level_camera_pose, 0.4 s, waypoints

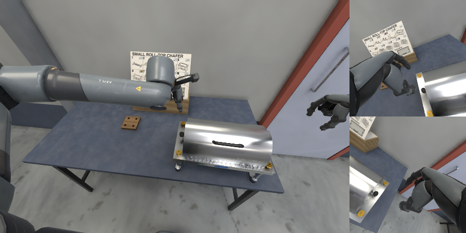R 512 356 335, -3 100 2, 14 -1 99, 32, tips 16 13 123, 26 79 125, 6 44 75, -13 41 67. L 20 367 437, 24 97 -3, 5 -4 -100, 32, tips 17 -13 123, 27 -79 125, 6 -44 74, -13 -40 66. Base. Camera 776, 0 71 70, 100 0 0
R628589334497600502514499599032t500500500i500500500m500500500r500500500 L505592359524597497505496400032t500500500i500500500m500500500r500500500 B500500500

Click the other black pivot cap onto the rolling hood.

R630584333500600501512499599033t500499500i500501500 L505592359524597497505496400033r500500499
